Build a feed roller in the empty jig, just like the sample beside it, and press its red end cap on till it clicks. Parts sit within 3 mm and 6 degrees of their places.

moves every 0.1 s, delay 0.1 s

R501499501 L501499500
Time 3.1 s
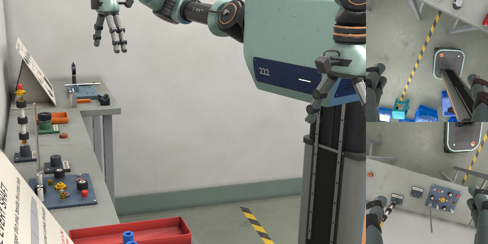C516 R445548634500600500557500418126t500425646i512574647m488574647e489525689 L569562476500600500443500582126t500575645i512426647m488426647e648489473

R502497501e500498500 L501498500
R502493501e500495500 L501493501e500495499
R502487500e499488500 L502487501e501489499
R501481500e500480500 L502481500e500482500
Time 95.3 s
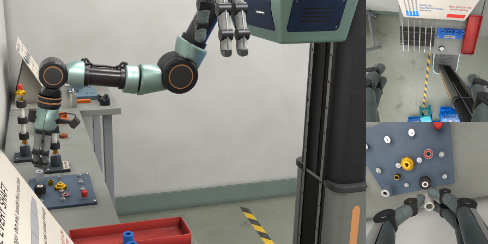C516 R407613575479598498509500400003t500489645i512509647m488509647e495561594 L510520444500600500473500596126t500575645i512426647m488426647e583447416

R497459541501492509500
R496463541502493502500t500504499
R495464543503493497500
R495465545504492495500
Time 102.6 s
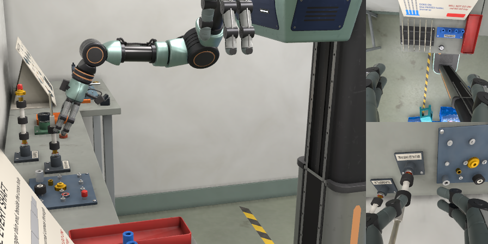C516 R411606615457590494523504403053t500454646i512524647m488524647e511552642 L512520445499600500473500596126t500575645i512426647m488426647e582446417

R488539439495508496500t500533499
R488542438493507494500t500542498
R490523449497508497500t500509499
R499517456498509499500t500497500
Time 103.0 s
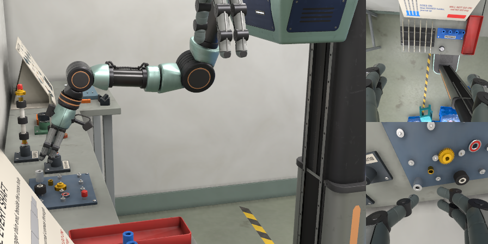C516 R405619591460592497510501400026t500481645i512524647m488524647e508564615 L509521444501600500473500596126t500575645i512426647m488426647e583446417

R503514461499508500500
R503511470500505500500
R500510478t500498500
R497508488
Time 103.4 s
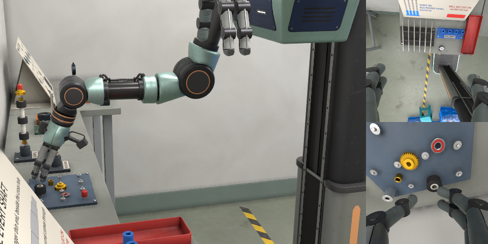C516 R406625577460592501500501400031t500476645i512524647m488524647e506565597 L511520445500600500473500596126t500575645i512426647m488426647e583447416

hold
hold
R502498501499500500500
hold
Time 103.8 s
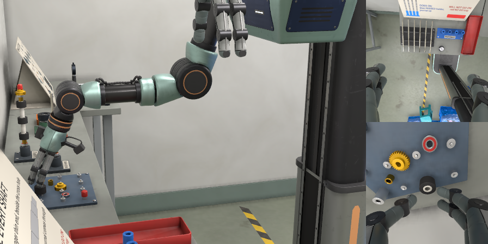C516 R404627574461592501500501400032t500475645i512524647m488524647e505565594 L509520444500600500473500596126t500575645i512426647m488426647e583447417

hold
hold
hold
R499500501
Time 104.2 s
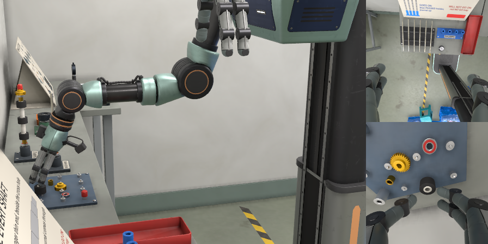C516 R405627574461592500500500400032t500475645i512524647m488524647e505565594 L510520444500600500473500596126t500575645i512426647m488426647e583447416

R499500502
R499500502
hold
hold
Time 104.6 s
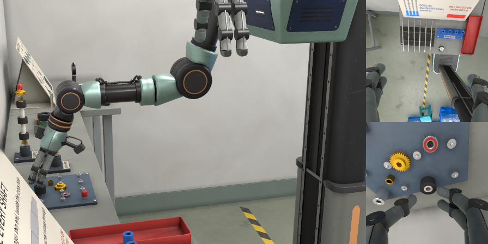C516 R405627575461592500500500400032t500475645i512524647m488524647e504565595 L510520444500600500473500596126t500575645i512426647m488426647e583447417

hold
R502506500
R504513500
R505516500
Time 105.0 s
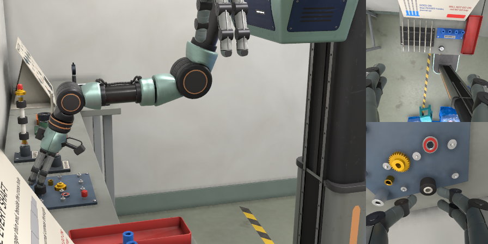C516 R405629575461592500500500400032t500475645i512524647m488524647e504565594 L510520444500600500473500596126t500575645i512426647m488426647e583447417

R503513501t500504500i500495500m500495500
R502509501t500505500m500494500
R500503501i500495500
Rt500505500i500494500m500494500
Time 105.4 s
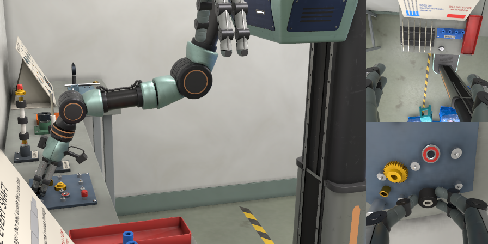C516 R406634575461592500500500400025t500478645i512520647m488520647e504565594 L510520444500600500473500596126t500575645i512426647m488426647e583447417

Rt500501500i500499500m500498500
Rt500504499i500497499m500496499
Rt500508497i500495497m500494497
Rt500509496i500493497m500493497
Rt500509497i500494498
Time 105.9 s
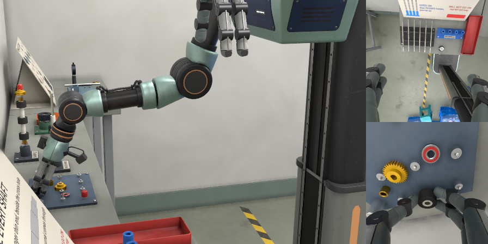C516 R406634574461592500500500400022t500479645i512518646m488519647e504565594 L510520444500600500473500596126t500575645i512426647m488426647e583447417

R501499501t500509497i500493498m500493498
R502498501
hold
hold
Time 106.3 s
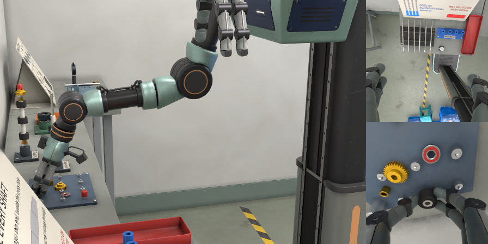C516 R406634575461592500500500400021t500480645i512518646m488519647e504565594 L510520444500600500473500596126t500575645i512426647m488426647e583447417

hold
R501491501t500508498i500494499m500494498
R501482503t500506498i500495499
R500472510500502500500i500496499m500495499
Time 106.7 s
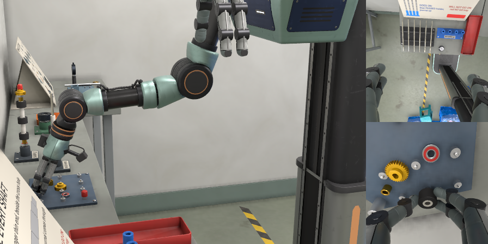C516 R406631575461592500500500400022t500480645i512518647m488519647e505565594 L510520444500600500473500596126t500575645i512426647m488426647e583447417

R500468517500505500500t500505499
R499460523500507499500m500496499
R499456528499508499500
R498455530499508499500i500497499
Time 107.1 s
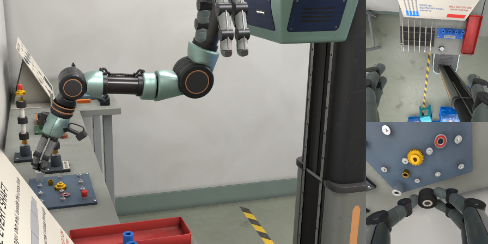C516 R406617582461592503493500400022t500479646i512519647m488519647e506565599 L510520444500600500473500596126t500575645i512426647m488426647e583447416

R498455532500508499500
R498456533500508499500t500505498
R498458536500509499500
R499461537500509499500
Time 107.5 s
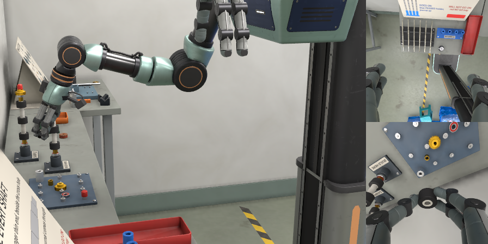C516 R405599595463593507482500402022t500479646i512519647m488519647e502563610 L510520444500600500473500596126t500575645i512426647m488426647e583447416

R498461539500508499500
R498462539500508499500m500497499
R498463540500508499500
R498470542500508499500
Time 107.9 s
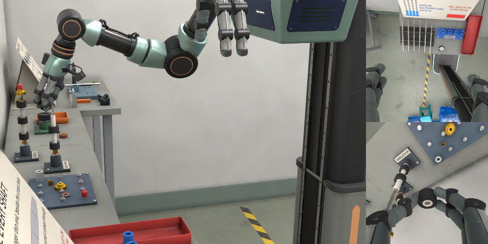C516 R404584611465593511470500405022t500479645i512519647m488519647e497556626 L510520444500600500473500596126t500575645i512426647m488426647e583447416

R499481541500508499500
R499492534500506499500
R500499524500503500500
R500501513500502500500
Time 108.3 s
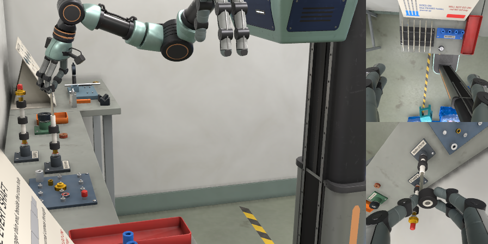C516 R403577626468594514461500408022t500479645i512519647m488519647e495546640 L510520445500600500473500596126t500575645i512426647m488426647e583447416

hold
R501499500500500500500
hold
hold
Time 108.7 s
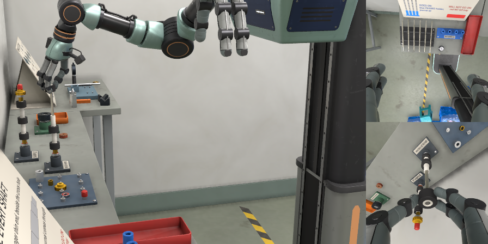C516 R403578628468594514460500408022t500479645i512519647m488519647e495544643 L510520444500600500473500596126t500575645i512426647m488426647e583447417

R502499500
R502500500
R502501500
R501503499
R501504500
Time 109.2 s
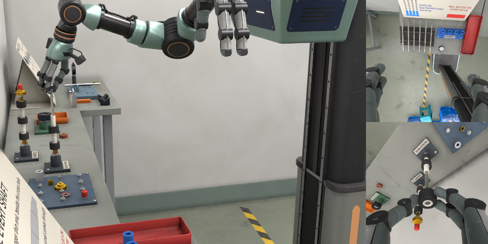C516 R403578628467593514460500408022t500479645i512519647m488519647e496545643 L510520445500600500473500596126t500575645i512426647m488426647e583447417

R501504500
hold
hold
hold
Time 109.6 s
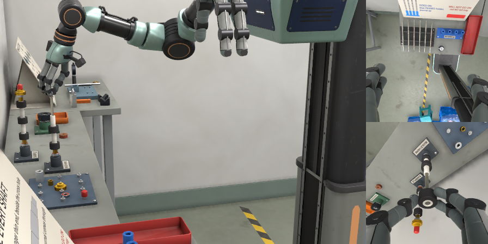C516 R403580628468594514460500408022t500480645i512519647m488519647e496545642 L510520444500600500473500596126t500575645i512426647m488426647e583447417

hold
hold
R502499499
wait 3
R501507501
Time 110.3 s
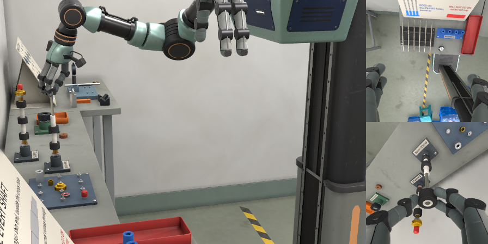C516 R403580628467593514460500408022t500480645i512519647m488519647e496545642 L510520444500600500473500596126t500575645i512426647m488426647e583447417

R501517501
R501526501
R501529501
R501525500
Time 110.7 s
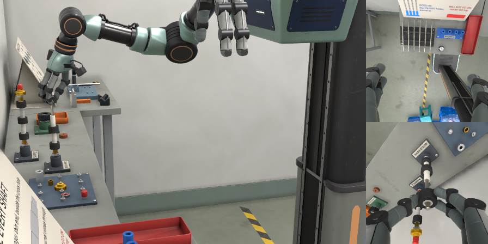C516 R403588628468594514460500408022t500480645i512519647m488519647e497547640 L510520445500600500473500596126t500575645i512426647m488426647e583447417

R501519501t500503499i500497499m500497499
R501510501t500501500i500499500m500499500
R501504501t500499500i500501500m500501500
R501500500t500498500i500502500m500502500
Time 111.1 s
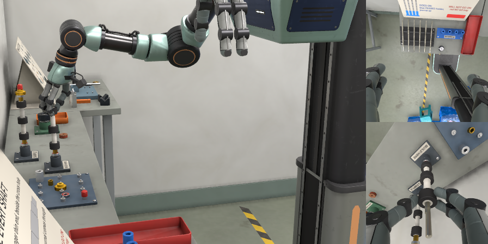C516 R403595628468593514460500408023t500479646i512519647m488519647e499550638 L510520444500600500473500596126t500575645i512426647m488426647e583447417

Rt500497500i500504500m500504500
R501499500t500496500i500505500m500505500
Ri500505500m500505500
hold
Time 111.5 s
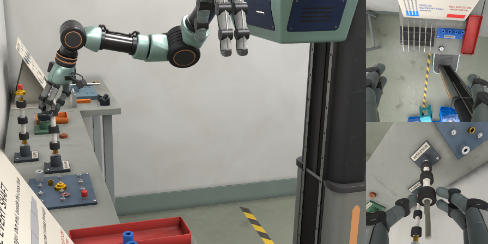C516 R403595628467593514460500408031t500475646i512523647m488524647e499550638 L510520444500600500473500596126t500575645i512426647m488426647e583447417

R503499500t500499500
R511497496
R520496490499501501500t500505500i500495500m500495500
R521507480497503503500i500489500m500494500
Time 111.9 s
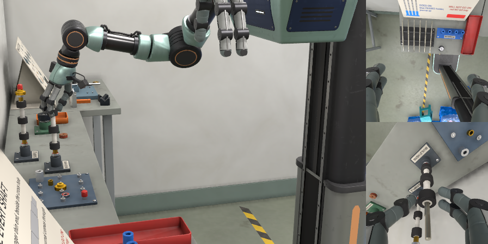C516 R406594627467593514460500408035t500474646i512526647m488526647e500550638 L510520444500600500473500596126t500575645i512426647m488426647e583447417

R515522471495505504500t500505500i500494500m500494500
R506534465492506506500t500505500i500494500m500494500
R500541462491507506500t500505500i500497500m500494500
R497543462490508501500t500503499i500496499m500497499
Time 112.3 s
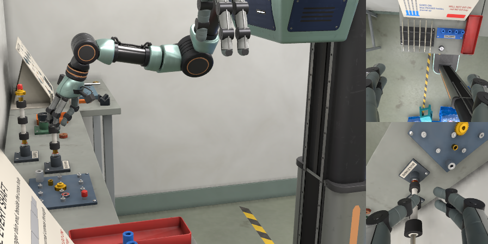C516 R410604615462592509454490412020t500480646i512517647m488519647e507556633 L510520445500600500473500596126t500575645i512426647m488426647e583447417

R496542463490508496500t500509496i500491497m500492497
R495539465491506492500t500503499i500497499m500497499
R496535467492505491500t500506499i500496499m500495499
R497526473495503491500t500507498i500495498m500494498
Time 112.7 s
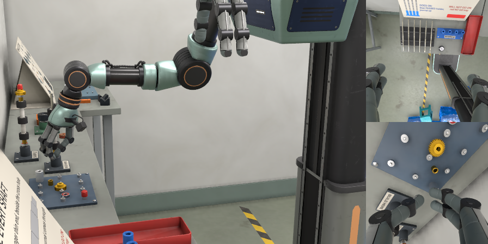C516 R408622599469595500444482419008t500487644i512511645m488513645e505562617 L510520444500600500473500596126t500575645i512426647m488426647e583447417

R499516482499501493500t500497502i500503501m500502501
R500507491500500496500
Ri500506502
hold
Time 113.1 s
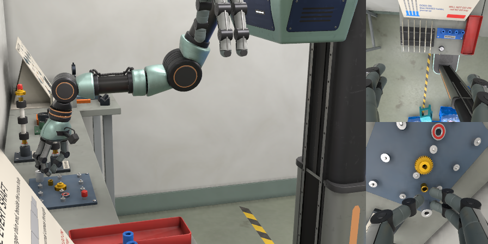C516 R407629592477597499441485421010t500486645i512513646m488513646e499562607 L510520444500600500473500596126t500575645i512426647m488426647e583447416

R501498502500500500500
hold
R500499501
R500501500500500497500
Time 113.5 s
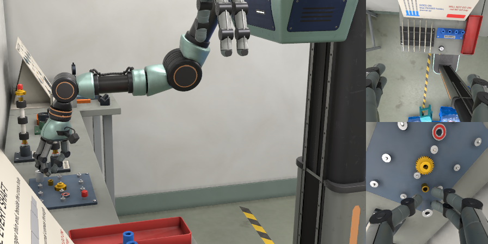C516 R408628592477597499441485421013t500484646i512515646m488514646e499562607 L510520444500600500473500596126t500575645i512426647m488426647e583447416

R500503501500500494500
R500506501501500491500
R500508502501500488500
R500507501501499488500
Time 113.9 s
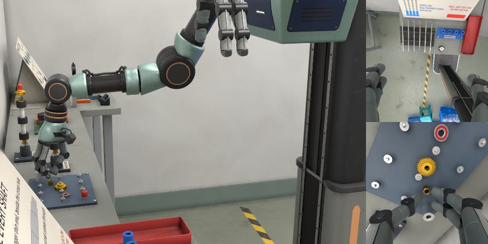C516 R407631592487599499440491421013t500484646i512515646m488514646e494560606 L510520444500600500473500596126t500575645i512426647m488426647e583447417

R501506501501499489500
R502508501501500493500
R502509501t500505500i500496500m500496500
R502508500
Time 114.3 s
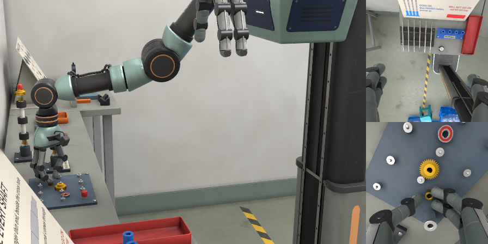C516 R408634593500600500440500420013t500484646i512515646m488514646e484554602 L510520444500600500473500596126t500575645i512426647m488426647e583447416

Rt500506500i500495500m500495500
Rt500506500i500495500m500495500
R500500501t500501499i500499500m500499500
Rt500504498i500498499m500497499
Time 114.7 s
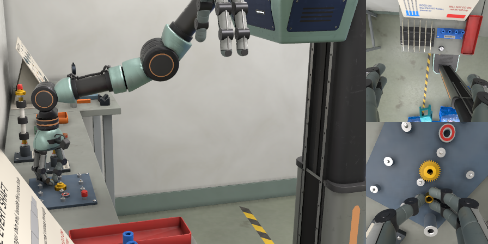C516 R408636593500600500440500420004t500489646i512511647m488510647e483554601 L510520444500600500473500596126t500575645i512426647m488426647e583447416

Rt500507496i500496497m500495497
Rt500509496i500494497m500494497
hold
Rm500494498
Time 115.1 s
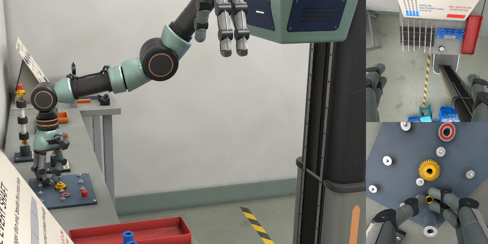C516 R407636593500600500440500420002t500490645i512510646m488510646e483553601 L510520444500600500473500596126t500575645i512426647m488426647e583447416

hold
hold
R501491502t500506498i500496499m500495498
R501481503500499501500t500505498m500496498
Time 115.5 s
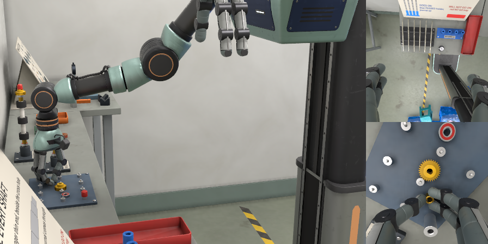C516 R408636593500600500440500420002t500491645i512510646m488510646e483553601 L510520444500600500473500596126t500575645i512426647m488426647e583447416

R501472506500497505500i500497499
R501466510500495510500t500504498m500497499
R501461515501494513500
R501456517501493516500t500504499i500497499
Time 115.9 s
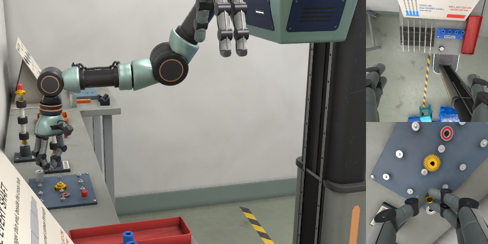C516 R407624596490600501444495417003t500490645i512510646m488510646e490557606 L510520444500600500473500596126t500575645i512426647m488426647e583447416

R500454518501492517500t500503499
R499454519501491516500
R498453521502491508500
R497453524503491499500
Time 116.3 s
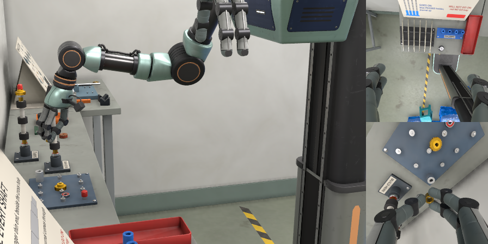C516 R407605603469595500456486411003t500490645i512510646m488510646e501560620 L510520444500600500473500596126t500575645i512426647m488426647e583447416

R495451527503491493500i500498500
R494452529503491491500m500497499
R495455531503491490500i500498499
R495459532503491490500i500497499
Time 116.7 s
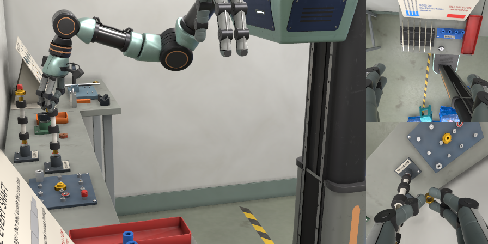C516 R405586614477597501467493406003t500490645i512511647m488510646e494551631 L510520444500600500473500596126t500575645i512426647m488426647e583447417

R496473532501492487500
R496488529500494486500
R497498522499496488500
R498501516500498492500
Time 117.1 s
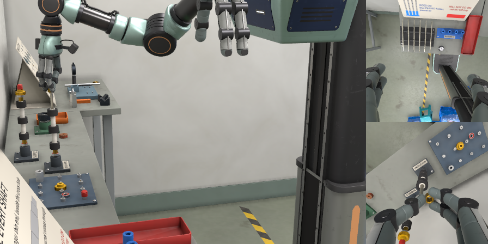C516 R403577626495600500476499403003t500490645i512510647m488510646e483541635 L510520445500600500473500596126t500575645i512426647m488426647e583447416

R500502508
R501500503500500499500
hold
hold
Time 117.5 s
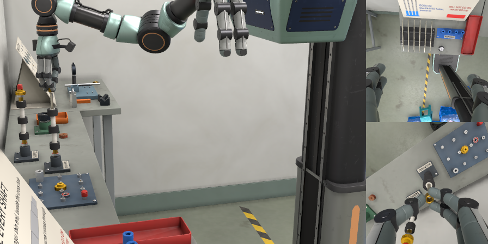C516 R403578629500600500477500403003t500490645i512510647m488510646e480539634 L510520445500600500473500596126t500575645i512426647m488426647e583447416

hold
hold
hold
R501499499
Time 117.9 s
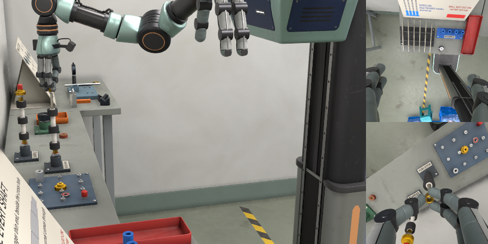C516 R403578629500600500477500403003t500490645i512510647m488510646e480539634 L510520445500600500473500596126t500575645i512426647m488426647e583447416

hold
hold
hold
R501500500
R501500499
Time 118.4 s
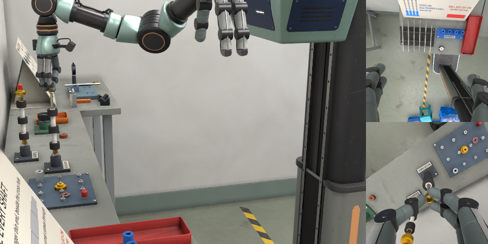C516 R403578629500600500477500403003t500490645i512510647m488510646e480539633 L510520445500600500473500596126t500575645i512426647m488426647e583447416

R502502499
R502503500
R502504500
R501504500
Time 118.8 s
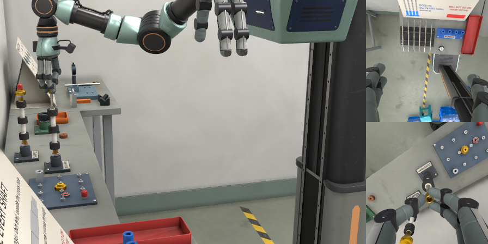C516 R403579629500600500477500403003t500490645i512510647m488510646e480539633 L510520445500600500473500596126t500575645i512426647m488426647e583447416

R501503500
hold
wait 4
R502498501
hold
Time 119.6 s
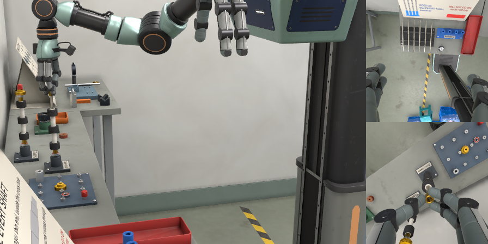C516 R403580629500600500477500403003t500490645i512510647m488510646e480540633 L510520445500600500473500596126t500575645i512426647m488426647e583447416

hold
hold
R501505500
R501511500
R501517500
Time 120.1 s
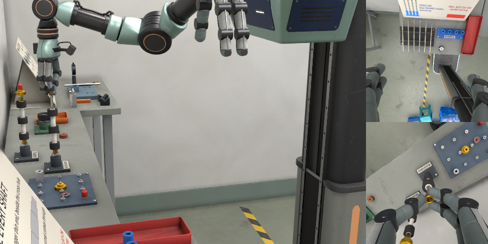C516 R403581629500600500477500403003t500490645i512510647m488510646e480540633 L510520445500600500473500596126t500575645i512426647m488426647e583447416

R501518500
R501516500
R501512500t500502499m500498499
R501507500t500501500i500499500m500499500
